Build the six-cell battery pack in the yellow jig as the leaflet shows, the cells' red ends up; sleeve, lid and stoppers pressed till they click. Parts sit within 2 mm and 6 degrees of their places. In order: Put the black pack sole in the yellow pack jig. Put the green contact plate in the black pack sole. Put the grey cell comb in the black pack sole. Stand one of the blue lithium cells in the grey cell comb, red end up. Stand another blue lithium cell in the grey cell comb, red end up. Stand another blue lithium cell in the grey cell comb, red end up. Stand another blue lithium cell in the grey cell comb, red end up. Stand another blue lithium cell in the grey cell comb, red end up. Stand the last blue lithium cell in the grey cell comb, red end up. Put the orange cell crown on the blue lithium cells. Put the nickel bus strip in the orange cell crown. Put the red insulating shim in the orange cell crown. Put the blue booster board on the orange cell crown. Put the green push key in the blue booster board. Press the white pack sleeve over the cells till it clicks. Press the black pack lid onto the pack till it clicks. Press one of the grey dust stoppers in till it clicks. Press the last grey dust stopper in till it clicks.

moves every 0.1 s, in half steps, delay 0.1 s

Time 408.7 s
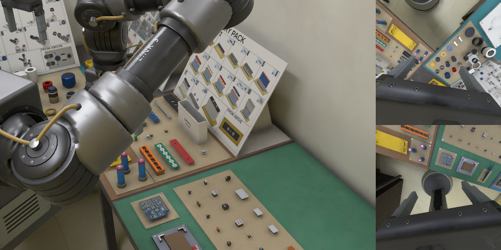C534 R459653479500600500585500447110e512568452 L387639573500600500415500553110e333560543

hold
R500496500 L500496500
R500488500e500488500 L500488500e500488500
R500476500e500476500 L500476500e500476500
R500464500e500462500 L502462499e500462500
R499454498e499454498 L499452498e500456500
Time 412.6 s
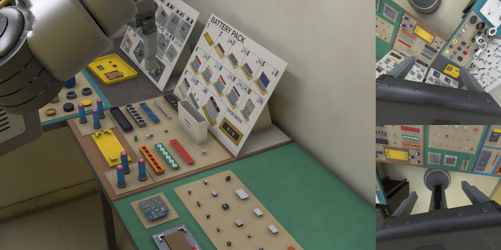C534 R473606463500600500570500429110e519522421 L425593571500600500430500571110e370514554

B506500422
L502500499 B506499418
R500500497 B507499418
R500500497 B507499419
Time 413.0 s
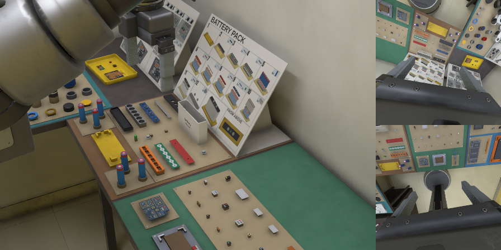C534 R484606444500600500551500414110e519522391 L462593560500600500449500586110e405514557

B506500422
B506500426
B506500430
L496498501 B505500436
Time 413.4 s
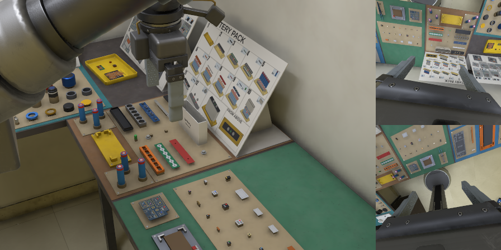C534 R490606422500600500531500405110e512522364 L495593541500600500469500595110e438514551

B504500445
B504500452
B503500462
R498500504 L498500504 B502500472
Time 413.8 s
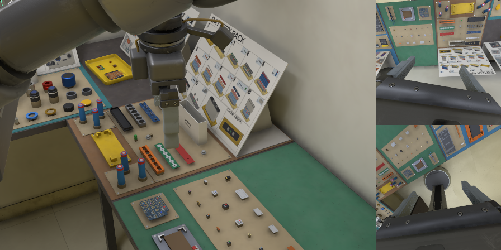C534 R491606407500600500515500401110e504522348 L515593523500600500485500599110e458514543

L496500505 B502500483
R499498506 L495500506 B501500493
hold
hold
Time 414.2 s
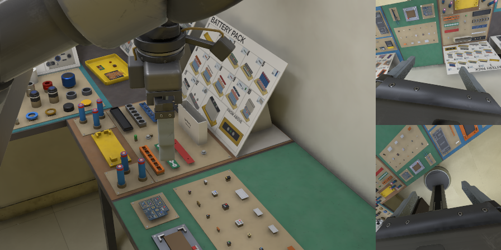C534 R491606404500600500511500401110e502522345 L519593518500600500489500599110e462514542

hold
L500498497
hold
hold
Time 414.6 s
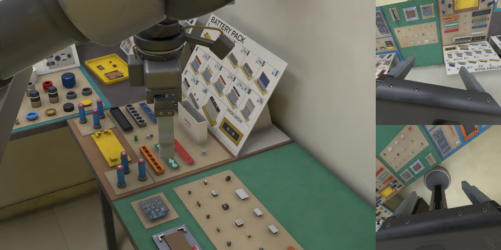C534 R490606404500600500511500401110e502522345 L519593519500600500489500599110e462514542

hold
hold
L498502501
L500510503498504501500
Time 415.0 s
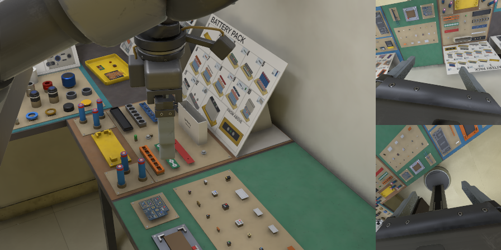C534 R490606404500600500511500401110e502522345 L519593519500600500489500599110e462514542

L501528504496512501500
L500552510494520502500e508540529
L496574515493528500500e509558540
L491594521490534500500e506574550
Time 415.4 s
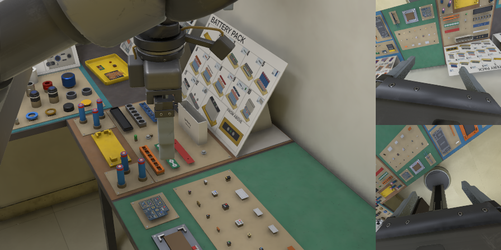C534 R490606404500600500511500401110e502521345 L519600520499600497499503600110e463520546

L484610526487540499500e499588557
L476624529486544498500e491600563
L467634533487546495500e479610567
L455640537489546491500e464616570
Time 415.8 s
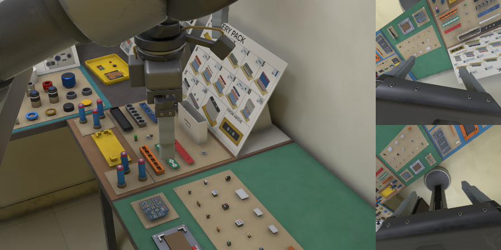C534 R491606404500600500511500401110e502522345 L516622525498599489527511596110e462540558

L442640543490546490500e452610564
L428636551493544490500e437606560
L417632556497542490500e424600556
L406622562502542489500e412592552
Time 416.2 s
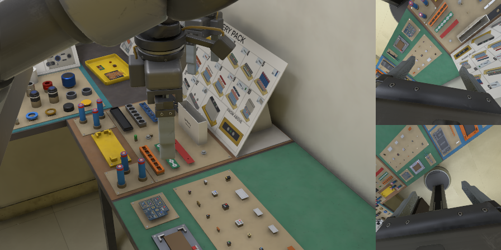C534 R491606404500600500511500401110e502522345 L504651534499599484556514582110e451561570

L400606566505540489500e406574544
L395592567509536491500e405560535
L395576567511532495500e403540529
L397564566513530498500e413526522
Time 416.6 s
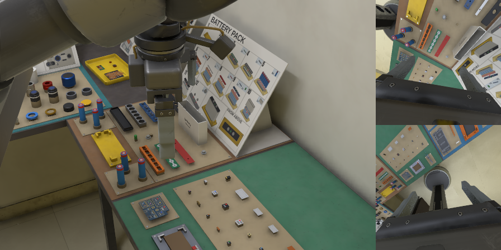C534 R490606404500600500511500401110e502521345 L484671547502599487576507564110e432574578

L406548562513526498500e421518517
L419532555514522500500e432510511
L432522546513518501500
L450514533508514501500
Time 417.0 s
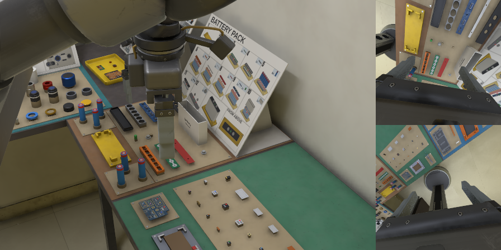C534 R490606404500600500511500401110e502521345 L466681559501600497586501550110e418576581

L468508520506508501500
L486504508503504500500
hold
L500500500
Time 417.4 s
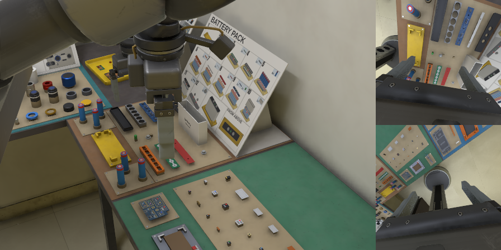C534 R490606404500600500511500401110e502522345 L460682563500600500589500546110e415576581

hold
hold
L498492501500500500460
L495490503500500500460
L489498513500500500460
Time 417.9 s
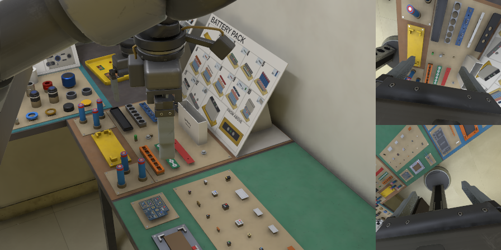C534 R490606404500600500511500401110e502522345 L460681563500600500589500545099e414575581

L482512520500500500460
L470530534500500500466
L461544545
L451556559
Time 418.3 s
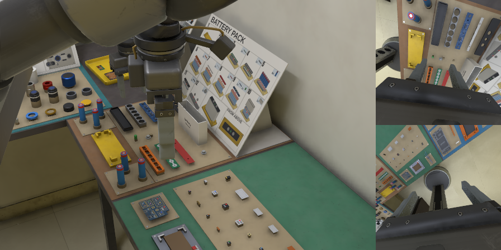C534 R491606404500600500511500401110e502522345 L456685568500600500589500545043e411575581

L447564564
L448568559
L461570545
L475576527
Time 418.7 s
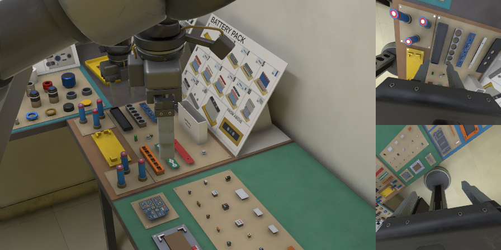C534 R490606404500600500511500401110e502522345 L446698580500600499589500545043e410579581

L489576513
L500564503
L500546500
L500528500
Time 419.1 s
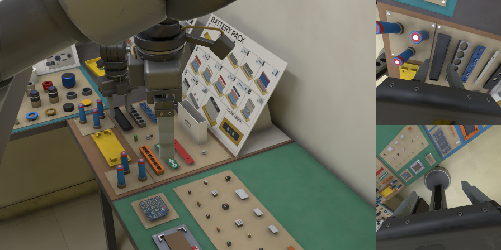C534 R491606404500600500511500401110e502522345 L444712583500600499589500545043e416587579

L499516498
hold
hold
hold
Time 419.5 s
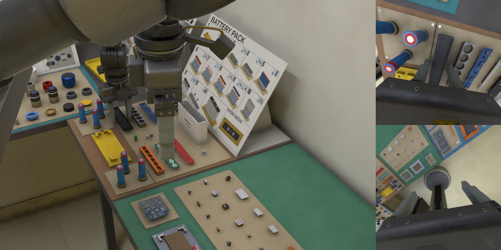C534 R490606404500600500511500401110e502522345 L444715582500600500589500545043e417589579

hold
hold
L500500500500500500484
hold
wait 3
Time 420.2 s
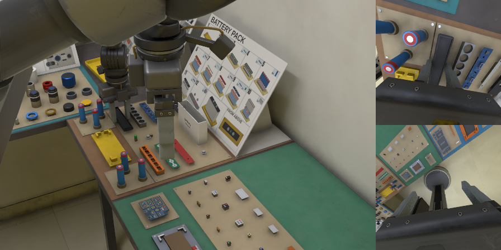C534 R490606404500600500511500401110e502522345 L444715582500600500589500545032e417589579

hold
L500494500500500500494
L500486497
L503480483
L507482461
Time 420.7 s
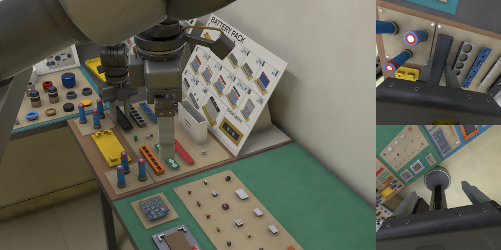C534 R490606404500600500511500401110e502522345 L444713582500600500589500545031e416587579

L510484434
L515486411
L518490397e524506495
L519494396
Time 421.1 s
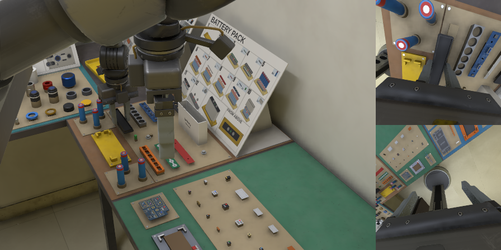C534 R490606404500600500511500401110e502521345 L446710568500600500589500545031e418587579

L515498411
L512500430
L506502454
L502502472500502500500
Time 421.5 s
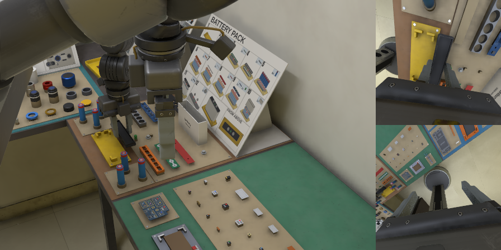C534 R491606404500600500511500401110e502521345 L449710552500600500589500545031e423590577

L501502487
L501500494
hold
hold
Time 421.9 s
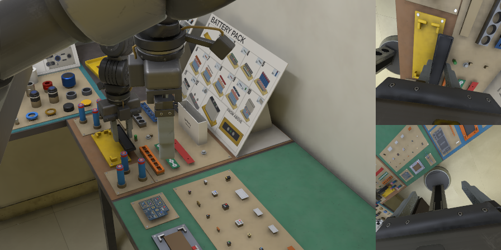C534 R490606404500600500511500401110e502521345 L449710549500600500589500545031e424590577

hold
hold
L490500497
L479500495
L468500493
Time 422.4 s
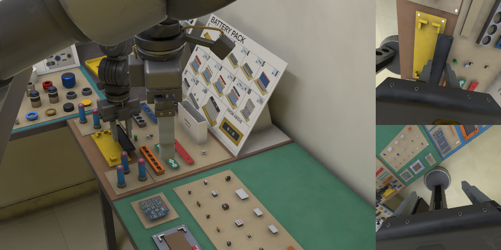C534 R491606404500600500511500401110e502522345 L448710549500600500589500545031e423590577

L465502493500498500500
L465502493
L473502492
L480504497
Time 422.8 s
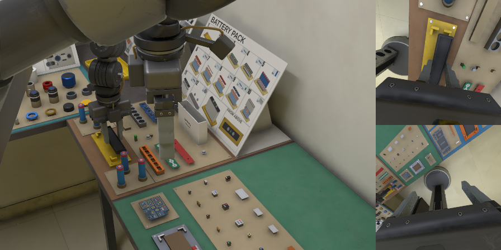C534 R490606404500600500511500401110e502521345 L441711547500600500589500545031e419590578

L490506497
L497508500
L499512498
L500514500
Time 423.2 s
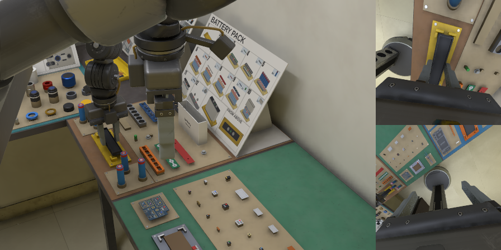C534 R490606404500600500511500401110e502521345 L440713547500600500589500545031e419591578

L500516500
L500514500
L500514500
L500508500
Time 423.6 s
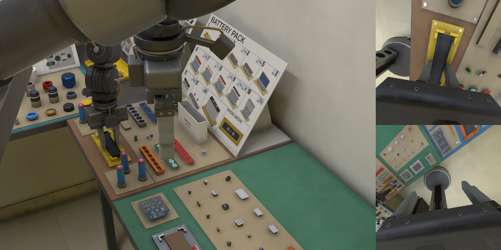C534 R490606404500600500511500401110e502522345 L440715547500600500589500545031e420593577

hold
hold
L500500500500500500510
L500502500500500500508
hold
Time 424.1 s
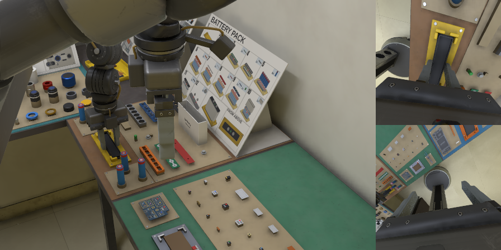C534 R490606404500600500511500401110e502522345 L440716547500600501589500545037e421594577

hold
L499496498
L502488499
L506480498
